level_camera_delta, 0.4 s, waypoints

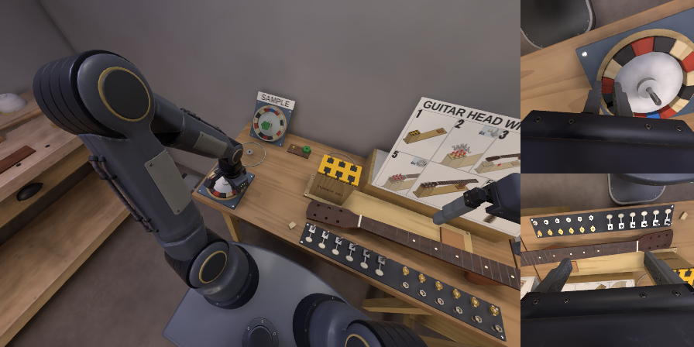R 382 326 104, 0 100 0, -90 0 44, 110. L -92 617 357, 0 100 0, -66 0 75, 17. Base. Camera 649, 0 82 57, 100 0 0

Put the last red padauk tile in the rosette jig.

R500500500 L500502500500500500513 B500500500
